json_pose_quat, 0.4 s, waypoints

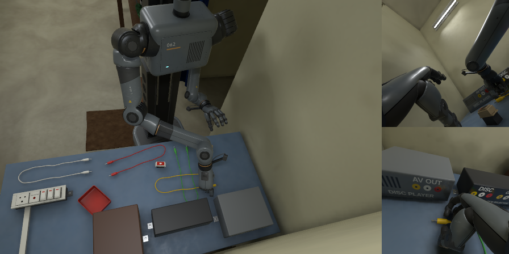R 590 -1 1, 9 36 -93, 82 -55 -13, 11, tips 17 27 108, 26 65 109, 6 44 75, -13 40 67. L 336 133 98, 94 0 -35, -35 0 -94, 96, tips 17 13 122, 29 -106 123, 6 -107 125, -18 -107 121. Base. Camera 791 -381 1049, -44 34 -83, 42 90 15
{"right": {"position": [0.590, -0.001, 0.001], "rotation": [0.141, -0.872, -0.452, -0.123], "gripper": 0.011, "thumb": [0.017, 0.027, 0.108], "index": [0.026, 0.065, 0.109], "middle": [0.006, 0.044, 0.075], "ring": [-0.013, 0.040, 0.067]}, "left": {"position": [0.336, 0.133, 0.098], "rotation": [0.404, -0.579, 0.582, -0.402], "gripper": 0.096, "thumb": [0.017, 0.013, 0.122], "index": [0.029, -0.106, 0.123], "middle": [0.006, -0.107, 0.125], "ring": [-0.018, -0.107, 0.121]}, "base": [0.000, 0.000, 0.000]}

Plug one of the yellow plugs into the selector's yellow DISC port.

{"right": {"position": [0.590, -0.001, -0.003], "rotation": [0.141, -0.872, -0.453, -0.123], "gripper": 0.010, "thumb": [0.017, 0.029, 0.108], "index": [0.026, 0.063, 0.109], "middle": [0.006, 0.043, 0.075]}, "left": {"index": [0.029, -0.106, 0.124]}}
